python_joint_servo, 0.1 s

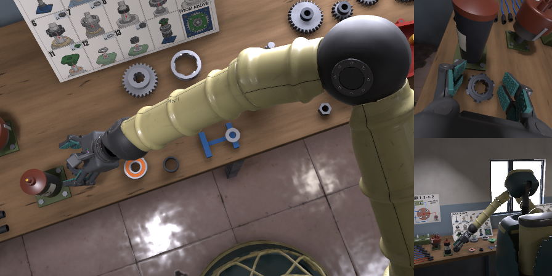R joints 124 -3 49 106 -109 -1 -128, 619 337 786, 12 69 -71, 99 -16 0, 77. Torso joints 455. Base. Camera 377 84 1822, 19 -6 -98, -32 -95 0
arm.servo_j([2.166, -0.044, 0.848, 1.856, -1.906, -0.026, -2.231])
arm.gripper.move(0.077)
torso.move(0.455)
base.move(0.000, 0.000, 0.000)

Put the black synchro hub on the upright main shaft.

arm.servo_j([2.148, -0.035, 0.858, 1.855, -1.917, -0.043, -2.236])
